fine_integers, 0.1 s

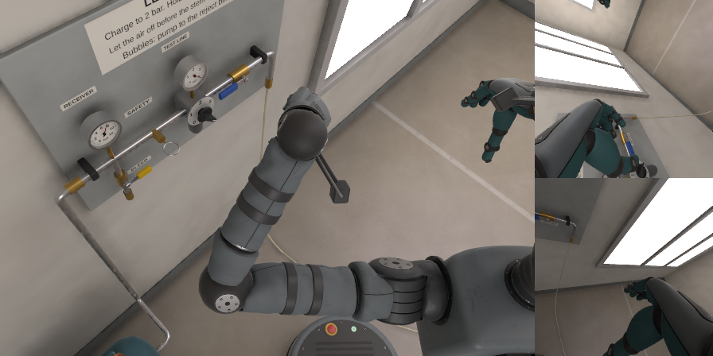R 323 22 1325, 0 0 -100, 100 0 0, 96, tips 15 -12 123, 21 106 124, 4 106 125, -13 107 122, -28 104 102. L 331 354 1281, 36 37 -85, -69 72 2, 32, tips 15 -14 124, 16 -79 125, 6 -43 75, -10 -40 66, -22 -39 59. Camera -99 454 1866, 49 -9 -87, -2 -100 9
32300,2168,132545,-22196,-22216,23,9600,1492,-1201,12307,2112,10562,12425,393,10631,12533,-1256,10666,12164,-2816,10434,10224,33088,35386,128093,-9720,24397,2949,3236,1496,-1379,12437,1562,-7883,12519,605,-4347,7464,-976,-4022,6632,-2156,-3866,5932

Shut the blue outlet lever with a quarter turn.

32305,2185,132543,-22191,-22218,7,9600,1492,-1200,12307,2112,10562,12425,393,10631,12533,-1256,10666,12164,-2816,10434,10224,35465,36057,125463,-6606,24124,4484,2848,1496,-1479,12437,1463,-7783,12519,605,-4347,7364,-978,-4031,6621,-2140,-3864,5920
